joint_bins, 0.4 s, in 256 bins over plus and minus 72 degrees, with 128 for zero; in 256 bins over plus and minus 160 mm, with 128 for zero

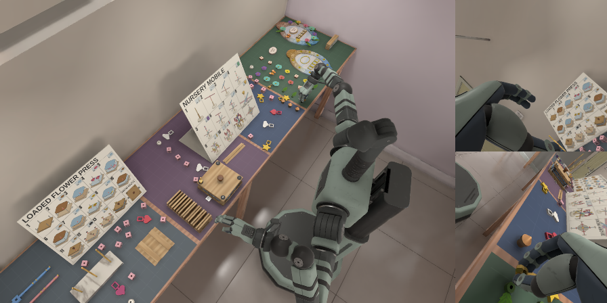R joints 113 76 4 36 -8 -86 -124, 313 -649 40, 0 0 -100, 45 89 0, 8, tips 14 27 105, 20 47 105, 6 48 106, -8 35 50. L joints 156 101 83 138 73 15 -54, 421 367 387, 71 0 -71, -71 -1 -71, 63, tips 12 -1 105, 20 -77 105, 5 -77 106, -8 -34 55. Torso joints 669. Base. Camera 324 703 1407, 17 -51 -84, -93 -37 4

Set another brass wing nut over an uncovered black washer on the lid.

160 126 96 146 120 140 138 0 128 128 128 128 128 128 128 128 128 128 128 128 128 128 128 128 128 128 128 200 128 128 128 128 128 128 128 128 128 128 128 128 128 128 128 128
